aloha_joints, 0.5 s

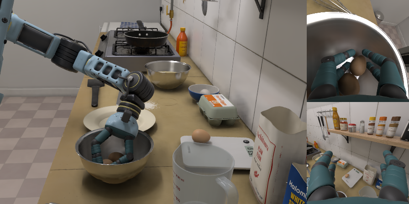R joints 56 42 -9 126 -118 72 -74, 516 -161 512, 83 55 -11, 56 -83 5, 112, tips 19 -66 131, 19 66 131, -19 66 131, -19 -66 131. L joints 57 20 -72 74 -76 74 -140, 429 -50 41, -38 -60 -70, -92 18 34, 14, tips 19 16 129, 19 -13 128, -19 -26 131, -19 27 131. Torso joints 719. Camera 470 -723 474, 10 92 -37, 100 -9 3
[1.001, 0.344, -1.264, 1.297, -1.333, 1.295, -2.450, 0.12, 0.019, 0.016, 0.129, 0.019, -0.013, 0.128, -0.019, -0.026, 0.131, -0.019, 0.027, 0.131, 0.974, 0.731, -0.154, 2.196, -2.060, 1.262, -1.285, 1.00, 0.019, -0.066, 0.131, 0.019, 0.066, 0.131, -0.019, 0.066, 0.131, -0.019, -0.066, 0.131, 0.719]

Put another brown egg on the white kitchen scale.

[1.043, 0.364, -1.243, 1.350, -1.314, 1.327, -2.391, 0.09, 0.019, 0.016, 0.128, 0.019, -0.011, 0.127, -0.019, -0.010, 0.127, -0.019, 0.011, 0.127, 0.973, 0.732, -0.154, 2.196, -2.060, 1.262, -1.285, 1.00, 0.019, -0.066, 0.131, 0.019, 0.066, 0.131, -0.019, 0.066, 0.131, -0.019, -0.066, 0.131, 0.719]
